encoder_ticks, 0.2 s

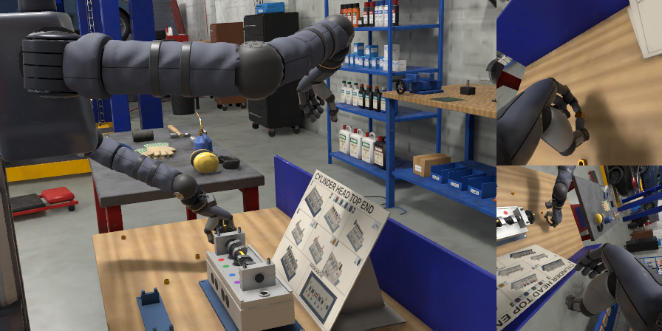R joints 84 26 -75 68 109 -70 -83, 640 -50 1234, 37 12 -92, -38 92 -4, 44, tips 15 17 124, 21 76 126, 4 76 125, -12 77 122, -27 78 110. L joints 11 42 -46 86 1 -50 74, 478 320 823, 0 0 -100, -94 -35 0, 2, tips 18 -34 106, 18 -57 108, 6 -44 67, -10 -40 60, -21 -39 54. Torso joints 901. Base. Camera 53 -1274 1452, 30 92 -23, 95 -32 -5
3006,2338,1195,2821,3284,1254,1109,44,15,17,124,21,76,126,4,76,125,-12,77,122,-27,78,110,2171,2525,1523,3028,2059,1484,2892,2,18,-34,106,18,-57,108,6,-44,67,-10,-40,60,-21,-39,54,901,0,0,2048

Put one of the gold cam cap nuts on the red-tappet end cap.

3006,2339,1195,2821,3284,1253,1109,44,15,16,124,21,77,126,4,77,125,-12,76,122,-27,79,110,2182,2559,1524,3138,2089,1384,2899,1,18,-39,103,20,-49,104,6,-44,65,-10,-41,58,-21,-40,52,901,0,0,2048
